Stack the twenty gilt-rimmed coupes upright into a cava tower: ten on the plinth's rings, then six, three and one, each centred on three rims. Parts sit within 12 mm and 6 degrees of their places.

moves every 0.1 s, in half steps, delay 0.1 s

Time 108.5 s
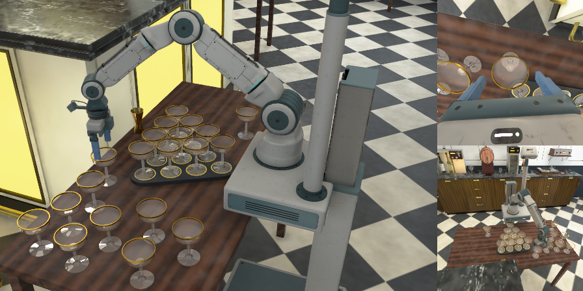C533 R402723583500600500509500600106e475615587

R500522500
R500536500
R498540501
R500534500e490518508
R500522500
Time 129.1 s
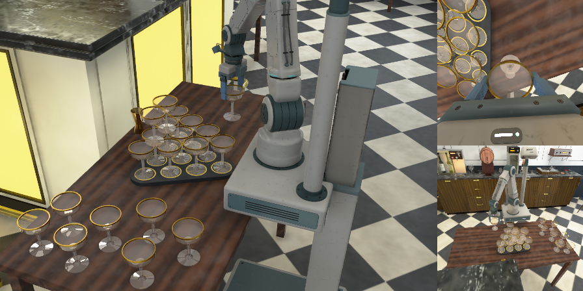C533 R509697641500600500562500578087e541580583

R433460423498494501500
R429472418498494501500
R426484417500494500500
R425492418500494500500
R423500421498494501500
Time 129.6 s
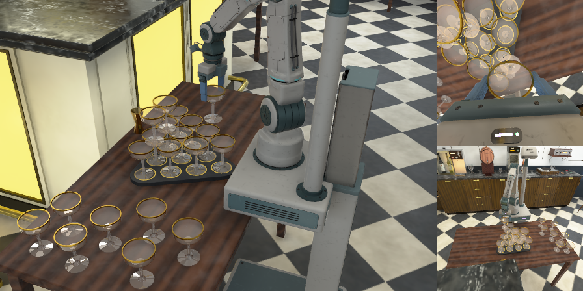C533 R492690622500600501558499581087e541578572

R422506421498494501500
R424510427
R429512435
R444512451498498501500
R462510470
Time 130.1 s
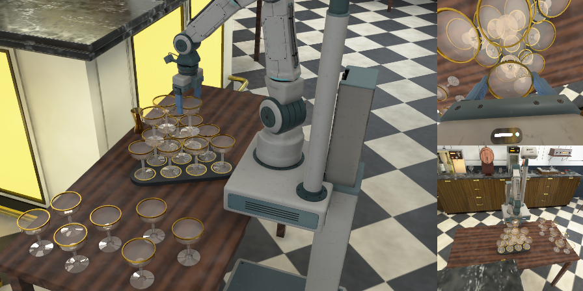C533 R473693603500600500556500583087e536579573

R481506484
R493502494
hold
hold
hold
hold
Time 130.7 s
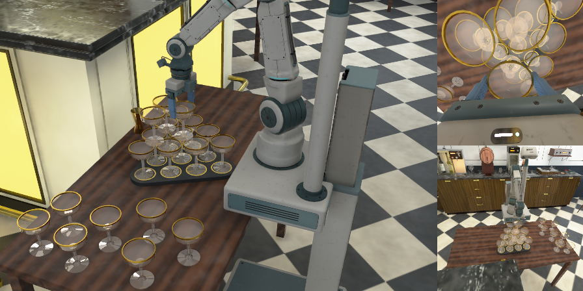C533 R469694600500600499555500583087e533579576

hold
R503498501
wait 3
R494506502
R489516504
R490518506
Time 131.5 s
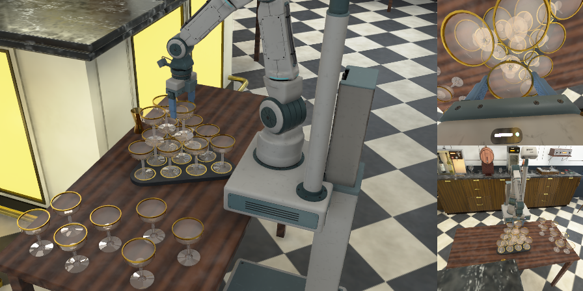C533 R469695600500600499555500583087e531580578

R493516505
R496510501
R498508501
hold
hold
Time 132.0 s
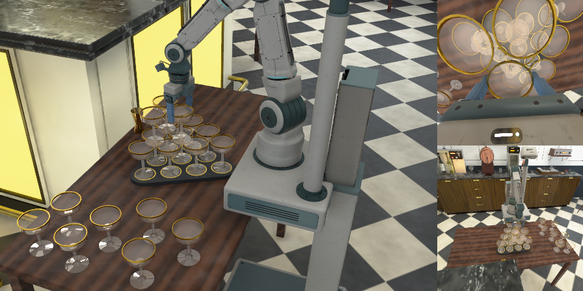C533 R467699601500600500555500584087e529581580

R500498500
hold
hold
hold
R500500500500500500510
hold
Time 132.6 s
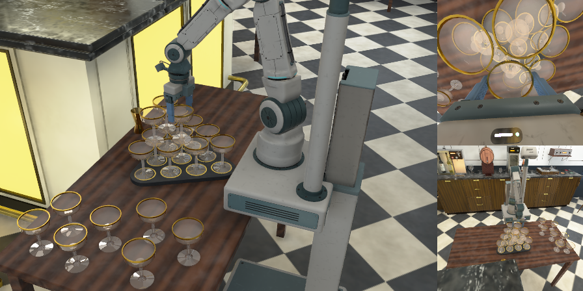C533 R467699601500600499555500583087e529581580

hold
R500492500
R502482499
R501464497
R500450496500500500509
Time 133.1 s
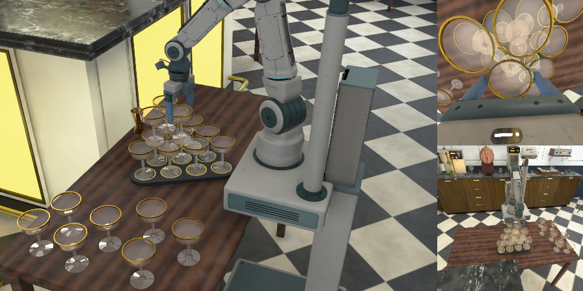C533 R467695601500600499555500584097e531580578

R496454480
R494466457500496500500
R487480430500488500500
R483490408500478500500
R480500396500472500500
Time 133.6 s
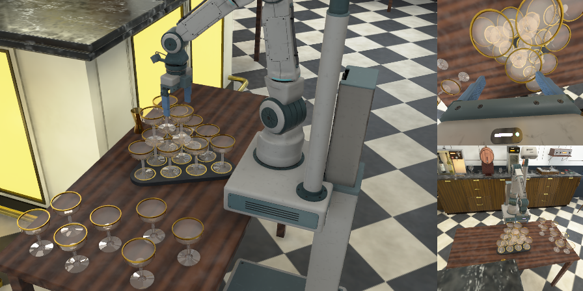C533 R465687590500600500550500587106e535578571

R482510393500470500500
R482520395500468500500
R483528397500468500500
R482538400498468501500
R483544402498468501500
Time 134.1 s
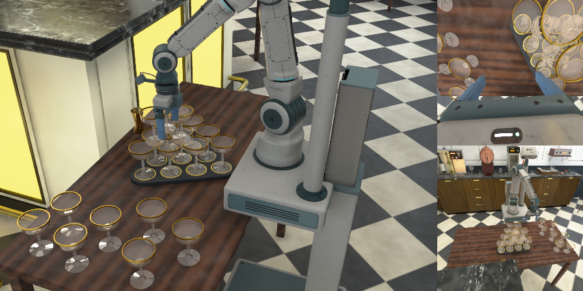C533 R460692559500600500520500598106e529579570

R482550406500468500500
R483554408500468500500
R484558410498468501500
R484558410498468501500e412536496
R483558412500468500500
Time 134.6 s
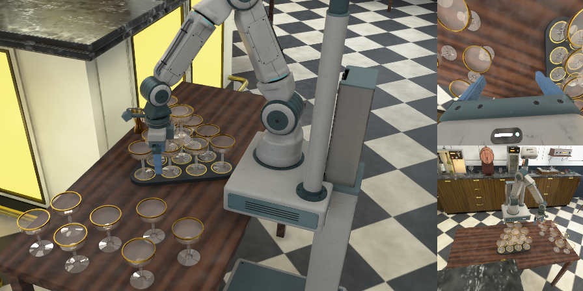C533 R456706537500600500494500600106e512585571

R483560412500470500500
R486558420498476501500
R487550430498484501500
R491536450
R496524469
